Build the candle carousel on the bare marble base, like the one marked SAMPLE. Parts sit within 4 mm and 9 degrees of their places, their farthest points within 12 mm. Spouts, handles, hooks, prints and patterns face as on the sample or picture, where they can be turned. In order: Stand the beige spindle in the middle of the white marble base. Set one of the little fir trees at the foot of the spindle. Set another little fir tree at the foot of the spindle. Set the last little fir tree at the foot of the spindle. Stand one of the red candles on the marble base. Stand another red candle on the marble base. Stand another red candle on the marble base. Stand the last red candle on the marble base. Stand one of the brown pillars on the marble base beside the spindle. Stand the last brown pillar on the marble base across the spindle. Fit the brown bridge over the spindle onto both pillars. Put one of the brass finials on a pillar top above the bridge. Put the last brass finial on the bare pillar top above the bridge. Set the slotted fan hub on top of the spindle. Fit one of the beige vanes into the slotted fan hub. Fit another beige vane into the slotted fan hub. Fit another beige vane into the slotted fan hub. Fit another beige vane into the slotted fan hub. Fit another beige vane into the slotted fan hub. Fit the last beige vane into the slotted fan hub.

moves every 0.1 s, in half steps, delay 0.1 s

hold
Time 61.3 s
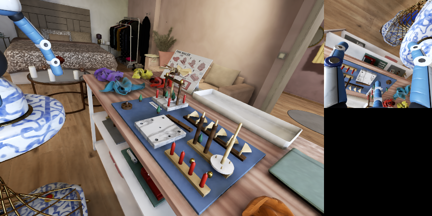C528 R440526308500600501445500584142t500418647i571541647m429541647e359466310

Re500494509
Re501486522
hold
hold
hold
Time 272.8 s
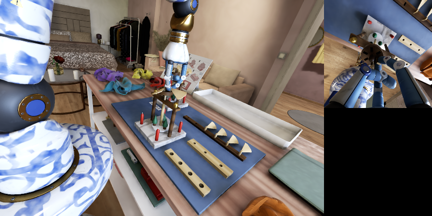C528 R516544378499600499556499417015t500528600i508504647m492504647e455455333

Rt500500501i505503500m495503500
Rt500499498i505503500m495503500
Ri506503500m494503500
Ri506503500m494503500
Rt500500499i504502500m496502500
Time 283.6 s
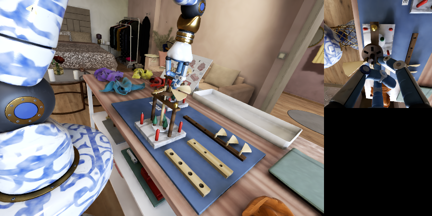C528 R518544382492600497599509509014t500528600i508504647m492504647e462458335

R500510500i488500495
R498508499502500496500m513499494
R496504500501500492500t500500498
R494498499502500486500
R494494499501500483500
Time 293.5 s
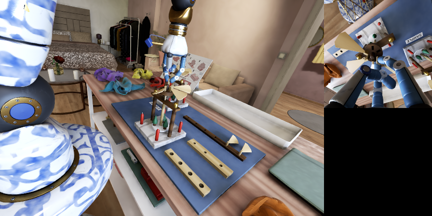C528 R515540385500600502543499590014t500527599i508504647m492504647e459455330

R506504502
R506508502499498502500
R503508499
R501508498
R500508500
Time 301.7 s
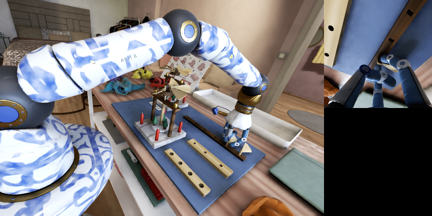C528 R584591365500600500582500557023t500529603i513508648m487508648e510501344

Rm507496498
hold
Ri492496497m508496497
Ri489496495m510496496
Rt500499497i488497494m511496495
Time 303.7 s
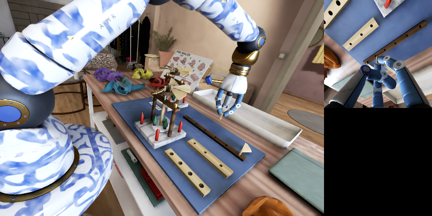C528 R567559370501600500549499587014t500528600i508503647m492503647e494478340

R436438516501460503500
R436440516501462503500
R436442518499462502500
R433446519500460500500
R431448518500460500500
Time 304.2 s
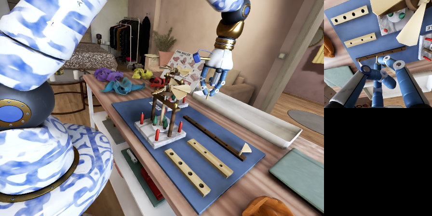C528 R550542375501600501515499599014t500528600i508503647m492503647e481466336

R429448517499460502500
R427450518499460502500
R424456519499462502500
R419460521499462502500
R413474523499460502500
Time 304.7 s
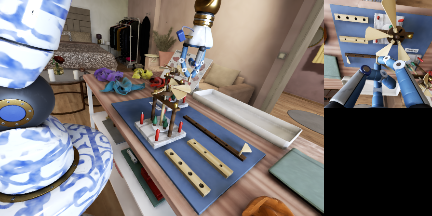C528 R530530380500600501479499598014t500528600i508503647m492503647e468458330

R409494524499460502500
R424528519501464503500
R448558514501468503500
R473560508499476502500
R490540502500486500500
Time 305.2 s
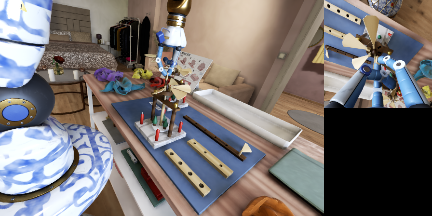C528 R511536385499600500448499585014t500528600i508503647m492503647e458454326

R498520499
R500506500502498501500
hold
hold
hold
hold
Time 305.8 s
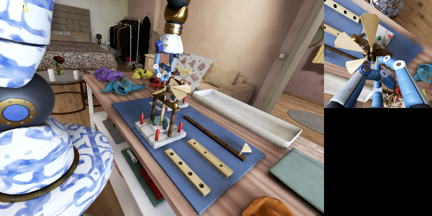C528 R511539385499600501444499583014t500528600i508503647m492503647e459454327

hold
hold
R502502501499500497500
R501504503499498493500
R499506502499498493500
R499508502
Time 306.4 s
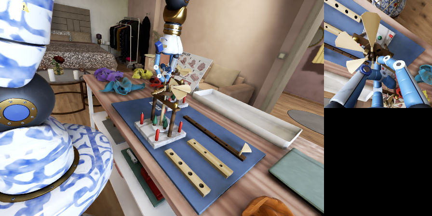C528 R511540386502600500444501583014t500528600i508503647m492503647e458454327

R500508500
R500510500
R500508500
R500506500
R500504500
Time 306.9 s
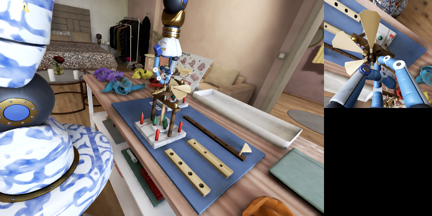C528 R511542386503600500444502583014t500528600i508503647m492503647e458455327

hold
hold
hold
R498506499493498495500
R497512501490498489500
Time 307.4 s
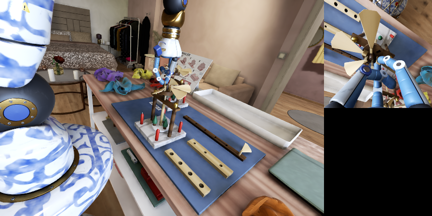C528 R511543386503600500444502583014t500528600i508503647m492503647e458455327

R497514503491498490500
R499512502492500492500
R500510500
R500510500t500500501
R501506498503500503500
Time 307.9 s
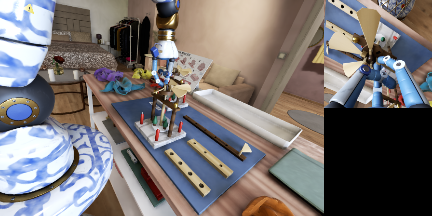C528 R510545386510599493443511582014t500528600i508503647m492503647e458455329

R503504497508500506500t500500502i488500495m512499495
R504498495511500509500t500500501
R505494493513500510500t500500498i487500494
R503494497509498508500t500499497i487499494m513498494
R501496498
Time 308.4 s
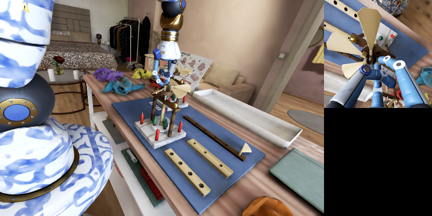C528 R511545385504600501443501582015t500528600i508504647m491504647e458455327

R500498500500500500500
hold
hold
hold
hold
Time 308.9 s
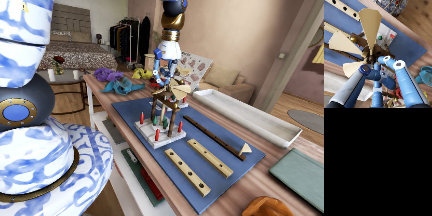C528 R511544385503600502442500582014t500527598i508504647m491504647e458454327

Rt500501503i499501499m501501499
Rt500501502i505503500m495503500
Rt500500499i505503500m495503500
Ri505503500m494503500
Ri505503499m494504500
Ri505503500m496503500
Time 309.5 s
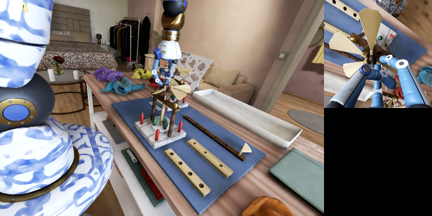C528 R511544385503600502442500582021t500527599i512506647m487506647e458454327

Rt500500501i503502500m498502500
hold
Rm500500499
Rt500501501
Rt500501502
Rt500501503
R500498500
R500488500
R503474499500502500500
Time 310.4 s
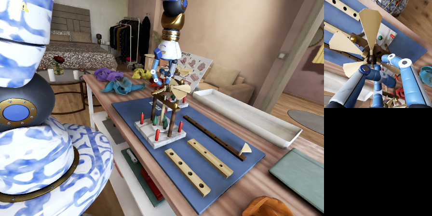C528 R511544385503600502442500582028t500528602i516509647m483509646e458454327

R517454492500512500500
R538444484502524501500
R565464476501532503500
R586492468499536502500
R593514466499540502500
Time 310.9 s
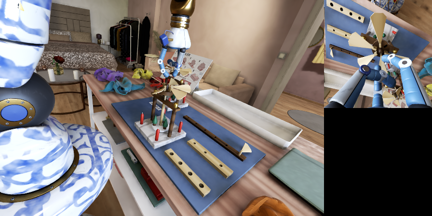C528 R518534382503600502455499589028t500528602i516509647m483509646e459454326

R589524467500540500500
R582530468500540500500
R578532471500540500500
R576534472501538498500e544526524
R576536472501538498500
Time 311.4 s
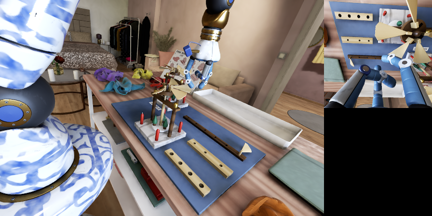C528 R541540373501600501490499600028t500528602i516509647m483509646e473460331

R572538475500540500500
R571540472500540500500
R570542474500540500500
R568542473500540500500
R568546475500538500500
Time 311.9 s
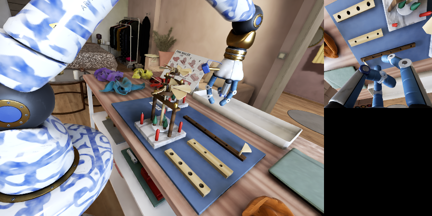C528 R561550366501600501527499596028t500528602i516509647m483509646e486469336

R570548474499538497500
R568552475499540497500
R568556475500540500500
R566564474500540500500
R565572476500538500500
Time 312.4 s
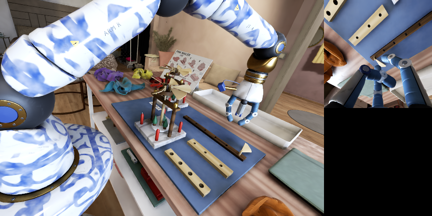C528 R579564358500600499559500580028t500528602i516509647m483509646e502484338

R554574480501534498500
R539572484501530498500
R521556492501522498500
R511536496500514500500
R503518499
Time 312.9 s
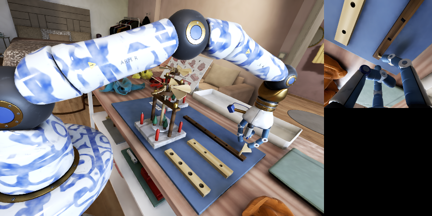C528 R591582354500600499580500560028t500528602i516509647m483509646e513502338

hold
hold
R500498500
hold
hold
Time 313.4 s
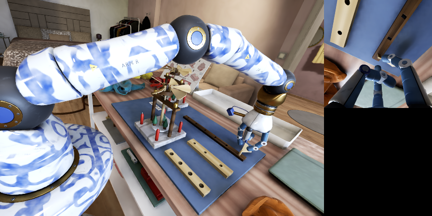C528 R591584353500600499582500558028t500528602i516509647m483509646e514504338

hold
R500506500501502498500
R502516501
R502528501
R501534498
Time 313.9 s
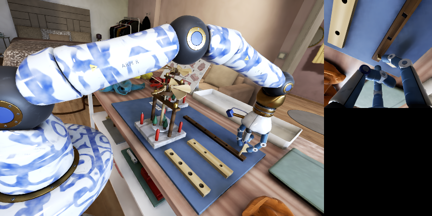C528 R592587354501600500582500557028t500528602i516509647m483509646e514504338

R501526498
R500512500501500498500
R499504502
hold
R500500500
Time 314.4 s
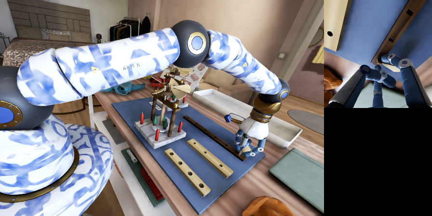C528 R592591354501600500582499557028t500528602i516509647m483509646e514506338

hold
Ri494497500m506497500
hold
Ri494497500
Ri493496499m507497499
Ri494497499m507496499
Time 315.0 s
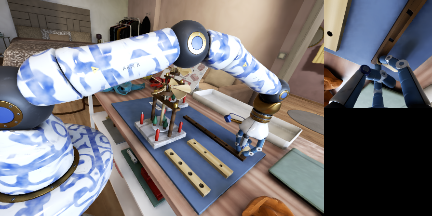C528 R592591353501600500582499557020t500528602i511506647m489506646e514506338

hold
Ri492496497m508496498
Rt500499498i489496495m509496497
Ri487496494m511497495
Rt500499498i486498493m513497493
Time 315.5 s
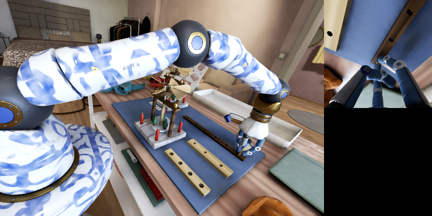C528 R592591354501600500582499557015t500528601i509503647m491503647e514506338

Rt500500498i485499492m514499493
Rt500500499i485501493m515500493
hold
hold
R500494500
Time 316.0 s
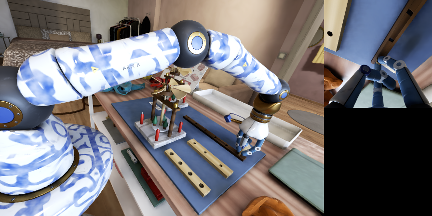C528 R592591353501600500582499557014t500528599i508504647m492504647e514506338

R500482500
R496458498500490500500
R490438498500480500500
R479432498500470500500
R468434499500464500500
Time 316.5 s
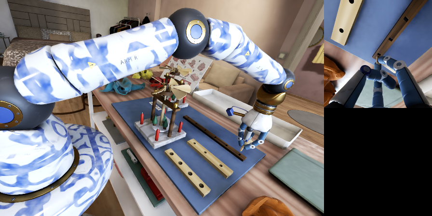C528 R590582353501600500576499565014t500527599i508504647m492504647e513501337

R461438500500460500500
R458442501500460500500
R456448501499460502500
R455452502499460502500
R455454502499462502500
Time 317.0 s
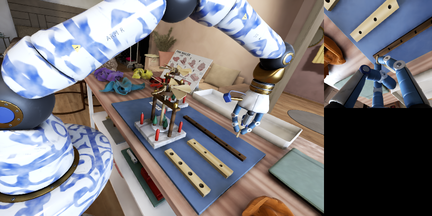C528 R580566354502600501548499588014t500528599i508504647m492504647e503484335

R455456504499462502500
R454458506500460500500
R456460507500460500500
R456462507499460502500
R456462507499462502500
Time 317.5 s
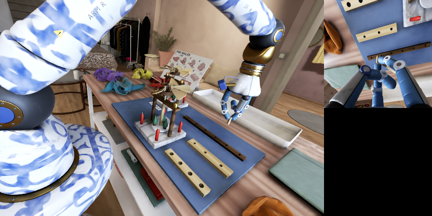C528 R568555355502600501513499599014t500527599i508504647m492504647e493472331

R455462509499462502500
R455464509500460500500
R456466511502460501500
R456466511501462503500
R456466511499462502500
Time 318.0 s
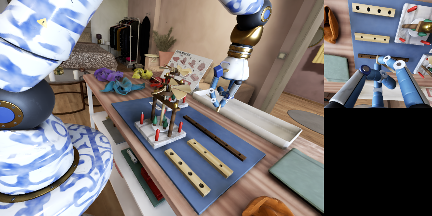C528 R556546358501600501477499597014t500528599i508504647m492504647e483464328

R455468513499460502500
R454468515500460500500
R454470515500460500500
R454470515499462502500
R453470517501462503500
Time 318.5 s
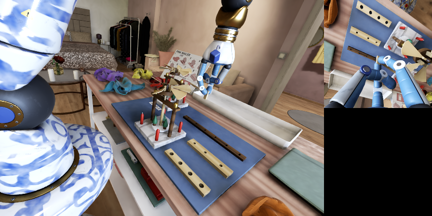C528 R543537362501600501444499583014t500527599i508504647m492504647e473459325

R453472519502460501500
R450474520500460500500
R451474522499462502500
R450476524499460502500
R449478526500460500500
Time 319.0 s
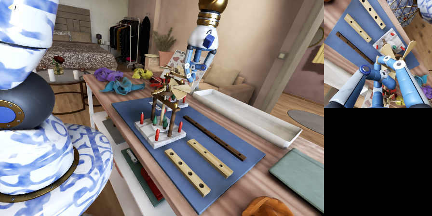C528 R531530367500600501418499557014t500528599i508504647m492504647e465455322

R447480527502462501500
R445486531501462503500
R446494533499460502500
R446508533500460500500
R448524534502462501500
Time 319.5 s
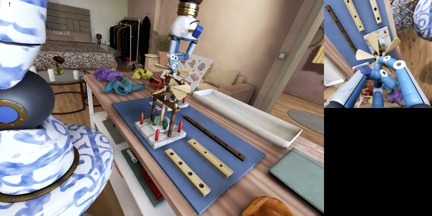C528 R516527376499600501403499524014t500527599i508504647m492504647e458453321

R462542527501462503500
R476554520499464502500
R489548510500474500500
R494532504502484501500
R498516499
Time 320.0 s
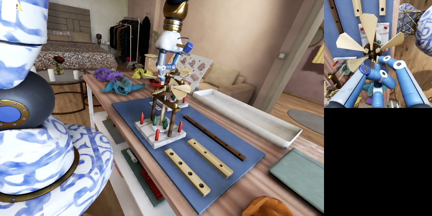C528 R509538381498600500400498494014t500528599i508504647m492504647e457454323

hold
hold
R500498500
hold
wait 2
R502502501501498498500
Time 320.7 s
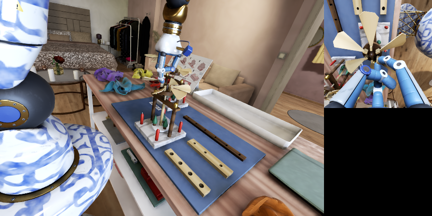C528 R509539381498600501400498492014t500528599i508504647m492504647e458454323

R504504502503496499500
R502504501
R502506501503498499500
R500508500
R500508500500500500500
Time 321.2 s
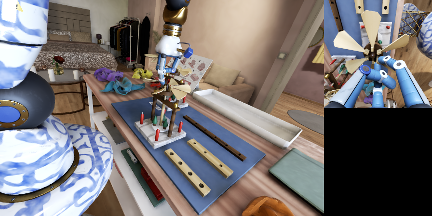C528 R509541382499600503401499490014t500527599i508504647m492504647e458454323

R500508500
R500508500
hold
hold
hold
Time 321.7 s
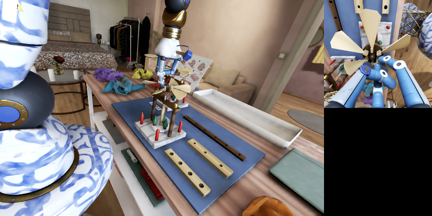C528 R509542382499600503400499490014t500528599i508504647m492504647e458454323

R498506499501500492500
R494510498504500486500
R494512498504500486500
R498512499500500489500
R500512500499500493500
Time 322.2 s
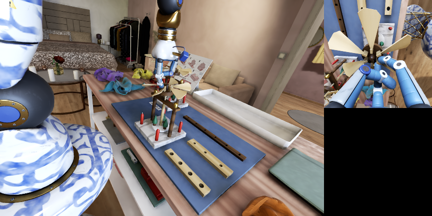C528 R509544381507600505401507490014t500527599i508504647m492504647e455453321

R500510500
R502508501500500504500
R504504502500500511500
R506498501498500514500
R506492501499500517500
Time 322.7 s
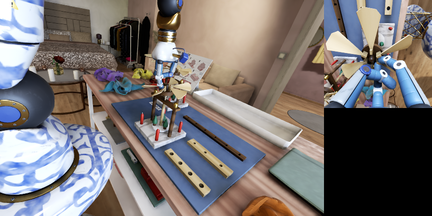C528 R509545381504600504401505490014t500528599i508504647m492504647e455453322

R504494500499500513500
hold
hold
hold
R500498500
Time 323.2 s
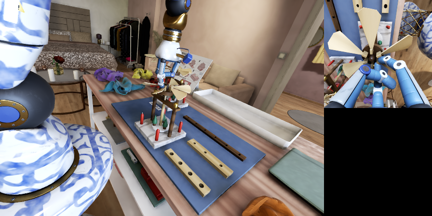C528 R509544381498600503400498490014t500527599i508504647m492504647e459454323

hold
R498500499501498498500
R498500499502498496500
hold
hold
hold
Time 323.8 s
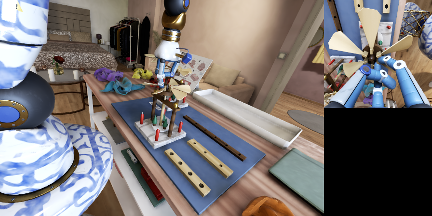C528 R509544381499600504401500489015t500528599i508504647m492504647e458454323

Rt500500501i505503500m495503500
hold
Rt500501502i506503500m494503500
Ri506503499m494503499
Rt500500499i505503500m494503500
